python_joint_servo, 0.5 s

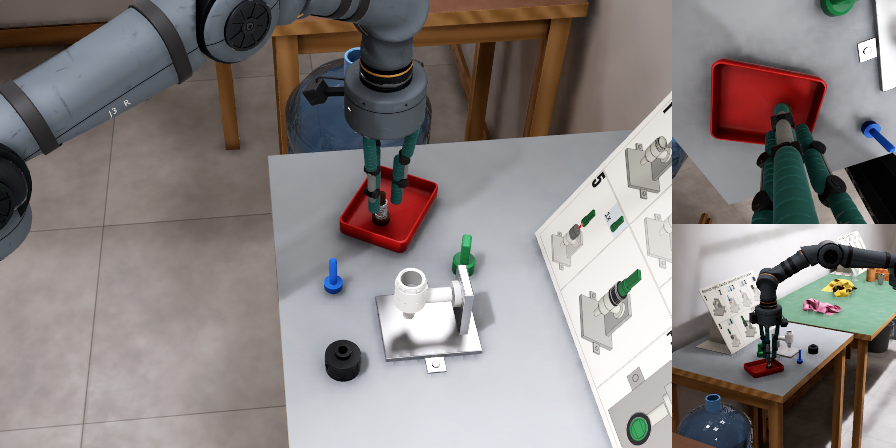R joints -7 -27 73 49 -19 69 -8, 637 294 58, 0 0 -100, 38 -93 0, 24. Torso joints 835. Camera 485 -597 936, 7 69 -72, 99 -11 -1
arm.servo_j([-0.116, -0.465, 1.266, 0.851, -0.329, 1.197, -0.135])
arm.gripper.move(0.024)
torso.move(0.835)

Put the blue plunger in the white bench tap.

arm.servo_j([-0.096, -0.494, 1.212, 0.896, -0.338, 1.200, -0.123])
arm.gripper.move(0.028)
